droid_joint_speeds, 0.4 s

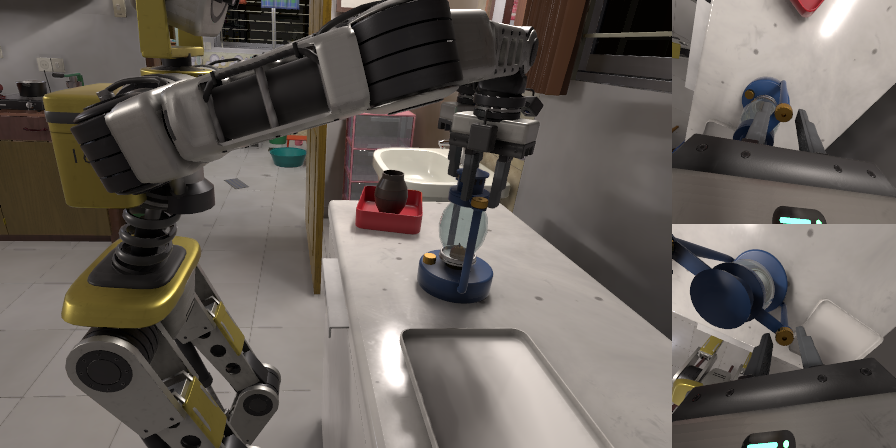R joints 111 19 -103 74 -69 91 9, 507 -83 206, 0 0 -100, 70 -71 0, 34. L joints 114 13 -111 64 -63 88 155, 533 71 206, 0 0 -100, 95 31 0, 35. Torso joints 400. Base. Camera 239 -681 412, 7 92 -40, 100 -6 5

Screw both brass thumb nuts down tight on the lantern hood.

[0.08, -0.01, -0.12, 0.00, 0.09, -0.07, 0.77, 1.00, -0.05, 0.02, 0.11, 0.00, -0.09, 0.05, -0.78, 1.00, -0.001, 0.000, 0.000, 0.000]
